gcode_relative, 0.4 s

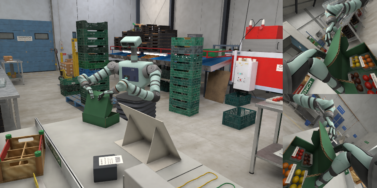R 521 -79 195, 11 29 -95, 48 83 31, 81, tips 12 -13 102, 18 89 104, 3 90 105. L 527 78 194, 9 -30 -95, -44 84 -31, 81, tips 11 14 102, 18 -89 104, 4 -89 105. Base. Camera 1759 1187 655, -82 -52 -24, -54 84 1

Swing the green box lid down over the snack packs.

T1 G91 G1 X-29.9 Y0.5 Z-23.6 A1.3 B-11.8 C0.0 S80.6
T1 M100 (thumb) 0.8 2.2 1.0
T2 G91 G1 X-28.5 Y1.5 Z-23.1 A-1.8 B-11.9 C0.5 S80.6
T2 M100 (thumb) 1.7 -2.6 0.7
